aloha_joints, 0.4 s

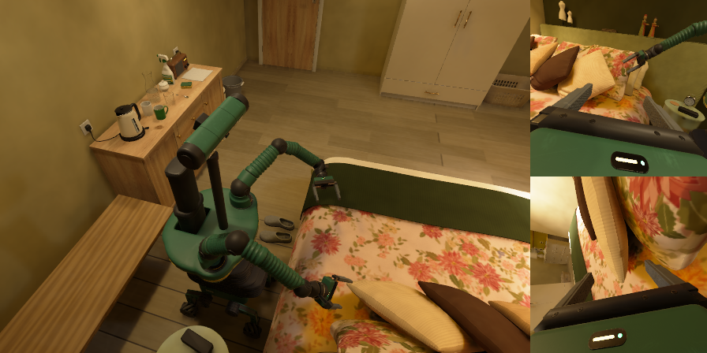R joints 27 32 19 98 66 27 -43, 681 -195 892, 67 40 -62, -18 -73 -66, 110. L joints 62 59 28 81 53 88 46, 532 317 905, 38 -92 -7, -92 -38 -5, 110. Torso joints 475. Base. Camera 532 -848 2209, -21 67 -71, 96 29 -1
[1.084, 1.030, 0.496, 1.407, 0.932, 1.538, 0.796, 1.00, 0.473, 0.565, 0.323, 1.703, 1.152, 0.469, -0.743, 1.00, 0.475, 0.000, 0.000, 0.000]

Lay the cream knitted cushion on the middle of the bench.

[1.085, 1.031, 0.496, 1.406, 0.931, 1.540, 0.796, 1.00, 0.532, 0.679, 0.409, 1.633, 1.274, 0.428, -0.924, 1.00, 0.475, 0.000, 0.000, 0.000]
